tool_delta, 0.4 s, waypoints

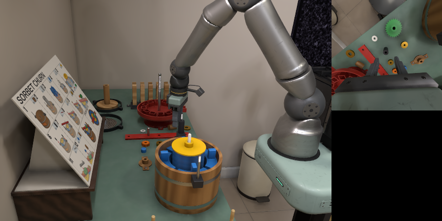R 63 511 1017, 0 100 0, -35 0 -94, 44. Base. Camera 632, 1 41 91, 100 -3 0

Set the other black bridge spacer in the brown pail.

R500496587500500503500 B500500500
